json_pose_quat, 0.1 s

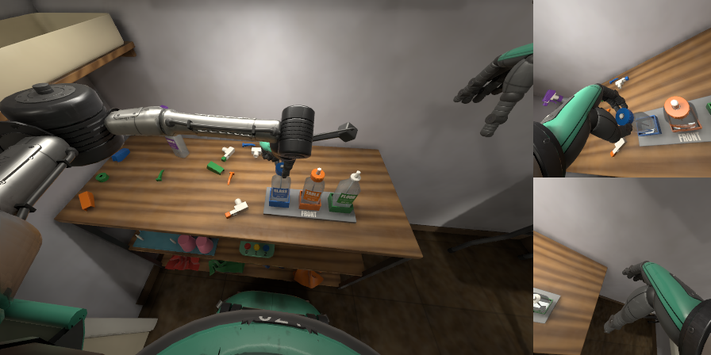R 477 -352 355, 0 0 -100, 98 -18 0, 96, tips 15 -12 123, 21 106 124, 4 106 125, -13 107 122, -28 104 102. L 452 4 183, 0 0 -100, -96 -28 0, 28, tips 15 -25 124, 24 -68 125, 5 -69 125, -10 -43 56, -22 -42 51. Base. Camera 126 8 547, 62 8 -78, 11 -99 -1
{"right": {"position": [0.477, -0.352, 0.355], "rotation": [0.002, 0.767, 0.642, -0.001], "gripper": 0.096, "thumb": [0.015, -0.012, 0.123], "index": [0.021, 0.106, 0.124], "middle": [0.004, 0.106, 0.125], "ring": [-0.013, 0.107, 0.122], "little": [-0.028, 0.104, 0.102]}, "left": {"position": [0.452, 0.004, 0.183], "rotation": [0.002, 0.801, -0.599, -0.001], "gripper": 0.028, "thumb": [0.015, -0.025, 0.124], "index": [0.024, -0.068, 0.125], "middle": [0.005, -0.069, 0.125], "ring": [-0.010, -0.043, 0.056], "little": [-0.022, -0.042, 0.051]}, "base": [0.000, 0.000, 0.000]}

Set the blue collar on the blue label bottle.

{"left": {"position": [0.452, 0.005, 0.178], "rotation": [0.002, 0.750, -0.662, -0.001], "gripper": 0.013, "thumb": [0.017, -0.047, 0.117], "index": [0.022, -0.058, 0.123], "middle": [0.005, -0.058, 0.122], "little": [-0.021, -0.042, 0.051]}}
